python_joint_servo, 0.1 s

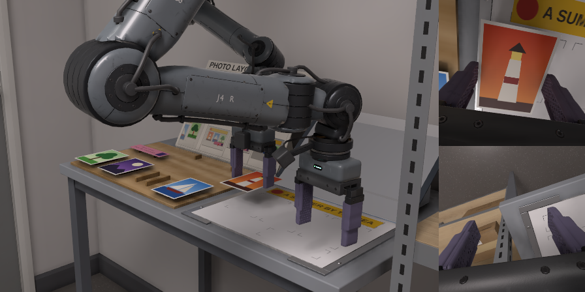R joints -46 -2 1 131 12 -85 -14, 175 -260 103, 0 0 -100, 0 100 0, 94. L joints 57 27 -106 101 -64 -34 -11, 307 104 62, 0 0 -100, 16 -99 0, 89. Torso joints 670. Base. Camera -454 -856 478, 55 79 -27, 82 -57 0
right.servo_j([-0.796, -0.038, 0.011, 2.283, 0.202, -1.487, -0.240])
right.gripper.move(0.094)
left.servo_j([1.002, 0.471, -1.843, 1.761, -1.116, -0.594, -0.190])
left.gripper.move(0.089)
torso.move(0.670)
base.move(0.000, 0.000, 0.000)

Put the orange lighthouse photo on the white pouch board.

right.servo_j([-0.796, -0.040, 0.012, 2.284, 0.202, -1.487, -0.242])
left.servo_j([0.975, 0.401, -1.848, 1.697, -1.113, -0.600, -0.188])
left.gripper.move(0.088)
